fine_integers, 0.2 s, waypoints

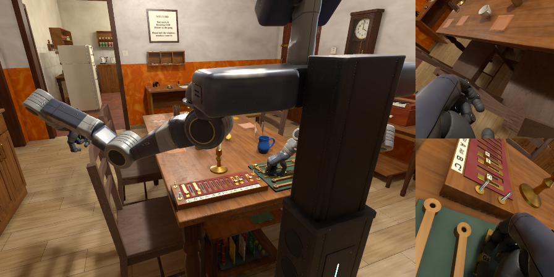R 412 -243 769, -1 0 -100, 34 94 0, 2, tips 17 34 106, 19 57 107, 7 44 71, -10 40 64, -21 39 57. L 491 587 1014, 0 -1 -100, -88 47 0, 13, tips 17 -27 107, 17 -67 108, 6 -43 74, -10 -40 66, -21 -39 60. Base. Camera -449 394 1375, 88 -30 -36, -32 -95 -1
41210,-24289,76938,-5344,-30883,27,159,1750,3371,10595,1857,5695,10692,673,4366,7148,-982,4003,6368,-2091,3881,5712,49089,58705,101354,16084,-26935,59,1307,1716,-2700,10668,1734,-6685,10799,622,-4330,7425,-981,-4043,6631,-2137,-3892,5994,0,0,0

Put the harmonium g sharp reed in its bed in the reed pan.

41235,-24238,77867,-5344,-30889,43,0,1844,4193,10199,2058,4792,10290,673,4367,6848,-982,4004,6069,-2014,3929,5546,49098,58719,101344,16082,-26932,63,1334,1719,-2678,10678,1681,-6692,10826,619,-4369,7390,-983,-4044,6634,-2114,-3894,6006,-1,-3,0
